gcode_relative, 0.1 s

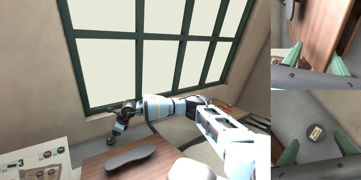R 577 -269 73, 35 30 -89, 65 -76 0, 78. L 333 -62 153, 54 -22 -81, -76 29 -58, 58. Base. Head -44 24. Camera 182 -63 543, 66 -64 -41, -70 -72 0

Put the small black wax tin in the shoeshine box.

T1 G91 G1 X0.2 Y0.3 Z-0.9
T2 G91 G1 X0.3 Y0.1 Z-0.3 A0.0 B0.0 C0.0 S58.0
